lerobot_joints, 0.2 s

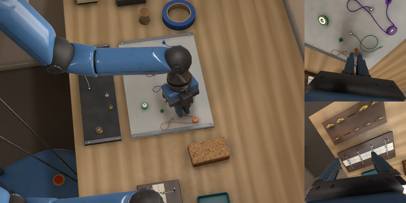R joints -4 8 100 0 -109 4, 482 -187 93, 0 0 -100, 0 100 0, 94. L joints 2 15 79 9 -89 -60, 549 198 28, 9 -15 -98, 85 53 0, 12. Torso joints 727. Base. Camera 538 -501 1372, -5 47 -88, 100 7 -2
{"right_j1.pos": -4.0, "right_j2.pos": 8.4, "right_j3.pos": 100.3, "right_j4.pos": 0.0, "right_j5.pos": -108.7, "right_j6.pos": 4.1, "right_grip.pos": 100, "left_j1.pos": 2.0, "left_j2.pos": 14.9, "left_j3.pos": 79.3, "left_j4.pos": 8.8, "left_j5.pos": -89.2, "left_j6.pos": -60.0, "left_grip.pos": 13, "t1.pos": 726.7, "forward.pos": 0.0, "left.pos": 0.0, "turn_left.pos": 0.0}

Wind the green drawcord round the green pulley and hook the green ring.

{"right_j1.pos": -4.0, "right_j2.pos": 8.5, "right_j3.pos": 100.2, "right_j4.pos": 0.0, "right_j5.pos": -108.7, "right_j6.pos": 4.2, "right_grip.pos": 100, "left_j1.pos": 3.9, "left_j2.pos": 17.4, "left_j3.pos": 78.5, "left_j4.pos": 9.5, "left_j5.pos": -92.8, "left_j6.pos": -72.0, "left_grip.pos": 13, "t1.pos": 726.7, "forward.pos": 0.0, "left.pos": 0.0, "turn_left.pos": 0.0}
